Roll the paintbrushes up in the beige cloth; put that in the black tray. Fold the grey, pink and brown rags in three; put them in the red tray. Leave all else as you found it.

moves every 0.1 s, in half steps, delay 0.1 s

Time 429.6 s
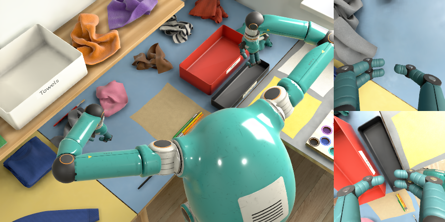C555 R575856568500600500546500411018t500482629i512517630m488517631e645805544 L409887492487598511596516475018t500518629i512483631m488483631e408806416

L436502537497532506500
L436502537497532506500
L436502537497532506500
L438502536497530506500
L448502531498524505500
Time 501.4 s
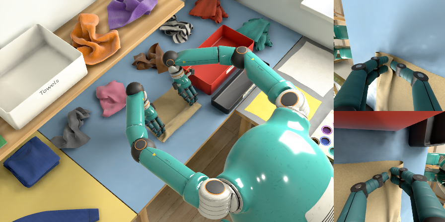C555 R513895546535588469566453441013t500484645i512515646m488515646e565834555 L476896504536588469433547558013t500516645i512485646m488485646e466838449

R497496504t500494500m500506500 L498496501t500506500i500494500m500494500
hold
hold
hold
Lt500502500
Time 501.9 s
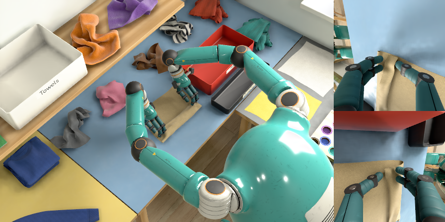C555 R513895546535588469566453441028t500477646i512522647m488522647e565834555 L475895504536588469433547558027t500522645i512478647m488478647e467837449

hold
hold
R502494499503500501500t500498500i500502500m500502500 L501494502503500501500t500504501i500497500m500497500
R502488499505500504500t500489500i500511500m500510500 L501488502505500504500t500514500i500489500m500489500
R501482497507500508500t500484500i500516500m500516500 L502480499507500508500t500517500i500484500m500484500
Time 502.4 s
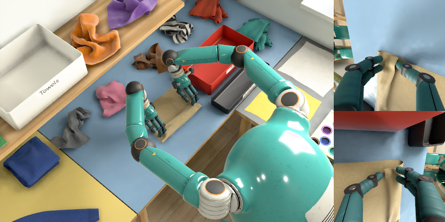C555 R513894546535589470566454441030t500476646i512523647m488523647e566833555 L475894504535589470433546558031t500525646i512477647m488477647e466837448

R501478497509500509500 L503478501508500510500t500512500i500487500
R500478496510500510500 L505478502510500510500t500505500
R500482491508500511500m500503500 L511482503510500510500
R500490488511500512500 L515490506511500512500
R499494485511502512500 L518494508511500512500
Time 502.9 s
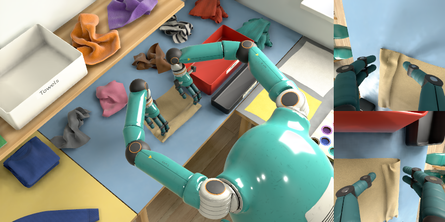C555 R512889545526594478570466437060t500461646i512538647m488538647e572829558 L477889505526594478429534562060t500539646i512462647m488462647e461834443

R498496483511502512500 L519496510511500512500
R498496483509500513500 L521496509511500512500
R498496483509500513500 L521496509511500512500
R499496485511500512500 L519494510511500512500
R499496485511500512500 L518494508509500513500
